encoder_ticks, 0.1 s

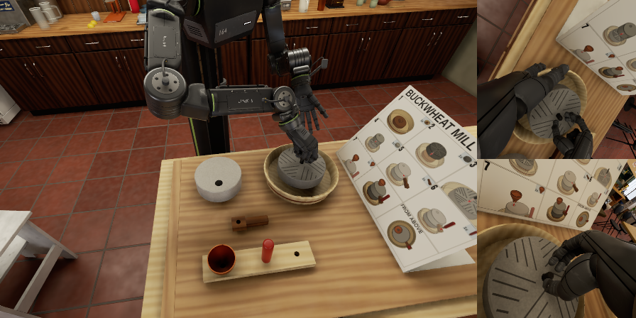R joints 58 42 -84 104 28 -61 67, 535 -126 109, 1 1 -100, 99 13 1, 18, tips 13 25 104, 20 57 105, 5 55 104, -9 34 55, -18 33 49. L joints 12 7 -38 116 5 -75 167, 495 -36 187, 69 -70 -15, -11 -31 94, 41, tips 58 -74 73, 29 -123 78, 4 -131 83, -19 -124 79, -41 -103 70. Torso joints 835. Base. Camera 752 -616 633, -49 48 -73, 71 70 -2
2708,2526,1092,3227,2372,1353,2814,18,13,25,104,20,57,105,5,55,104,-9,34,55,-18,33,49,2180,2123,1620,3370,2104,1194,3952,41,58,-74,73,29,-123,78,4,-131,83,-19,-124,79,-41,-103,70,835,0,0,2048

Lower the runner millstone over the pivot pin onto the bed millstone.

2738,2539,1110,3265,2412,1313,2799,19,13,24,105,20,57,106,5,56,105,-9,34,56,-18,33,50,2197,2113,1627,3394,2111,1150,3950,41,58,-74,73,29,-123,78,5,-132,82,-19,-124,79,-41,-104,69,835,0,0,2048
